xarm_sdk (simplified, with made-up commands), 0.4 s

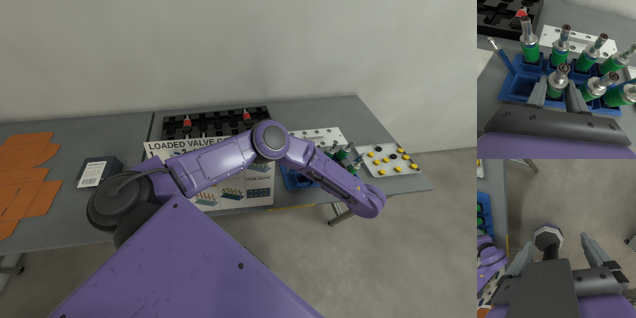R 459 -420 332, 0 0 -100, -33 -95 0, 94. L 569 -17 88, 56 56 -61, 71 -71 0, 37. Base. Head 38 56. Camera 106 43 667, 44 34 -83, 61 -79 0
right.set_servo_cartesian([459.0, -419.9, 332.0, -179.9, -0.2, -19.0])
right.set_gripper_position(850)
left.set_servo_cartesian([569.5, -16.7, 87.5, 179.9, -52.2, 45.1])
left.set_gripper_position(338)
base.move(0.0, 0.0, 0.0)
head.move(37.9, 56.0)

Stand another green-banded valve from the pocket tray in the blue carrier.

right.set_servo_cartesian([459.2, -419.8, 331.9, -179.9, -0.2, -19.0])
left.set_servo_cartesian([569.7, -16.8, 86.5, 180.0, -51.7, 45.0])
left.set_gripper_position(474)
base.move(-0.1, 0.0, 0.0)
head.move(37.8, 56.0)
